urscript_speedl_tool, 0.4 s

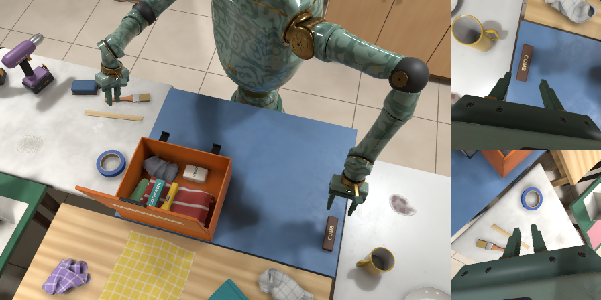R -425 1158 835, -18 94 -30, -64 -34 -69, 22. L 350 1240 449, -12 93 -36, -96 -1 29, 59. Base. Camera 1368, -2 88 48, 100 2 0

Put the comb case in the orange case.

speedl(in_tool([0.000, 0.000, 0.000, 0.00, 0.00, 0.00]), a=5) # right
rq_move(204) # right
speedl(in_tool([0.000, -0.002, 0.058, 0.00, 0.00, 0.00]), a=5) # left
rq_move(118) # left
set_base([0.000, 0.000, 0.000])
